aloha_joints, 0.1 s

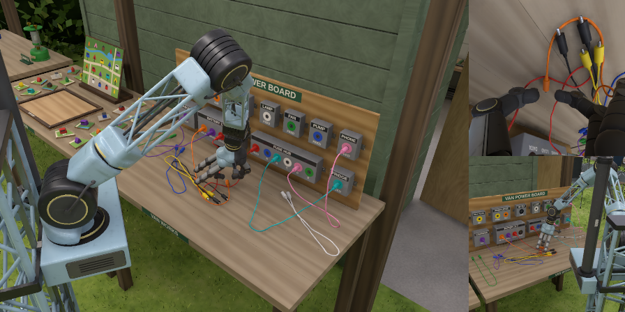R joints 5 49 41 112 -38 26 -110, 596 338 43, -2 25 -97, -98 21 7, 25, tips 0 -25 158, 30 125 157, 0 24 160, -30 124 157. Torso joints 534. Base. Camera 178 -888 985, 29 79 -54, 94 -34 1
[0.087, 0.859, 0.708, 1.963, -0.667, 0.458, -1.918, 0.17, 0.000, -0.025, 0.158, 0.030, 0.125, 0.157, 0.000, 0.024, 0.160, -0.030, 0.124, 0.157, 0.534, 0.000, 0.000, 0.000]

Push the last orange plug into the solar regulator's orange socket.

[0.105, 0.894, 0.725, 1.947, -0.656, 0.470, -1.940, 0.17, 0.000, -0.025, 0.158, 0.030, 0.124, 0.157, 0.000, 0.023, 0.160, -0.030, 0.124, 0.157, 0.534, 0.000, 0.000, 0.000]
